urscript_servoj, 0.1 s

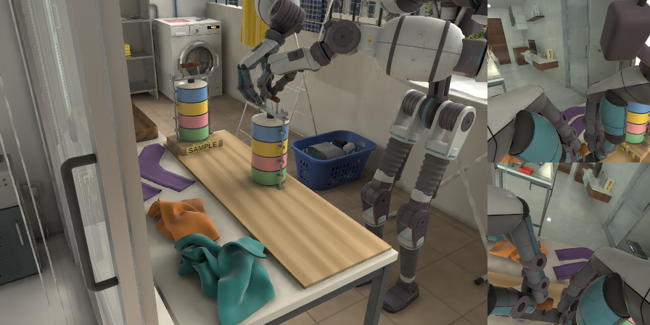R joints 96 38 -97 104 53 -73 96, 722 -67 261, -3 19 -98, 95 -31 -9, 0, tips 20 48 152, 33 62 152, 9 72 154. L joints 76 44 -74 104 61 -41 54, 723 3 299, -1 -52 -85, -95 28 -16, 0, tips 24 -51 153, 33 -63 155, 10 -69 156. Torso joints 561. Base. Camera 1352 904 621, -46 -77 -45, -86 51 1
servoj([1.6690, 0.6667, -1.6919, 1.8177, 0.9307, -1.2675, 1.6699]) # right
rq_move(255) # right
set_thumb([0.020, 0.048, 0.152]) # right
set_index([0.033, 0.062, 0.152]) # right
set_middle([0.009, 0.072, 0.154]) # right
servoj([1.3244, 0.7645, -1.2888, 1.8071, 1.0653, -0.7169, 0.9480]) # left
rq_move(255) # left
set_thumb([0.024, -0.051, 0.153]) # left
set_index([0.033, -0.063, 0.155]) # left
set_middle([0.010, -0.069, 0.156]) # left
set_torso([0.561])
set_base([0.000, 0.000, 0.0000])

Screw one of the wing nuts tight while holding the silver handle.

servoj([1.6721, 0.6611, -1.6930, 1.8112, 0.9279, -1.2752, 1.6721]) # right
set_thumb([0.024, 0.068, 0.144]) # right
set_index([0.031, 0.056, 0.150]) # right
set_middle([0.008, 0.059, 0.148]) # right
servoj([1.3192, 0.7598, -1.2945, 1.7991, 1.0613, -0.7158, 0.9451]) # left
set_thumb([0.023, -0.064, 0.148]) # left
set_index([0.032, -0.057, 0.152]) # left
set_middle([0.009, -0.060, 0.152]) # left
set_torso([0.560])
set_base([0.000, 0.000, 0.0001])
